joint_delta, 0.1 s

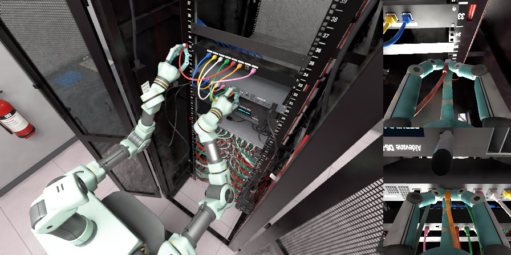R joints 75 6 -43 81 12 -74 6, 785 -55 1385, 100 1 5, -4 87 49, 7, tips 0 -12 145, 9 9 146, -9 4 145. L joints 72 4 -16 98 3 -64 -22, 698 169 1562, 89 5 45, 18 88 -45, 8, tips 0 11 145, 13 -7 147, -9 -4 146. Torso joints 461. Base. Camera 126 -322 1965, 50 40 -77, 60 -80 -2

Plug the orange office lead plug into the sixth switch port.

R502498499488493513503515t500520488i476483480m524487481 L500500501501502499500504t498482490i470517476m521511486 B500500500
